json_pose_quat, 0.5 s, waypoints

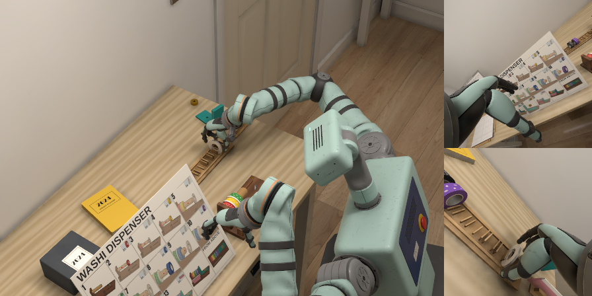R 632 -234 44, 0 0 -100, 97 -25 0, 39, tips 12 4 104, 12 74 105, 5 37 62. L 404 299 317, 0 0 -100, -100 0 0, 81, tips 13 10 103, 18 -89 104, 3 -90 105. Base. Camera 92 1209 1533, 24 -67 -70, -95 -32 -1
{"right": {"position": [0.632, -0.234, 0.044], "rotation": [0.000, -0.789, -0.614, 0.000], "gripper": 0.039, "thumb": [0.012, 0.004, 0.104], "index": [0.012, 0.074, 0.105], "middle": [0.005, 0.037, 0.062]}, "left": {"position": [0.404, 0.299, 0.317], "rotation": [0.001, 0.707, -0.707, 0.000], "gripper": 0.081, "thumb": [0.013, 0.010, 0.103], "index": [0.018, -0.089, 0.104], "middle": [0.003, -0.090, 0.105]}, "base": [0.000, 0.000, 0.000]}

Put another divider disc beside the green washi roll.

{"right": {"position": [0.632, -0.233, 0.039], "rotation": [0.000, -0.790, -0.614, -0.001], "gripper": 0.034, "thumb": [0.012, 0.008, 0.104], "index": [0.013, 0.070, 0.105], "middle": [0.005, 0.036, 0.061]}}
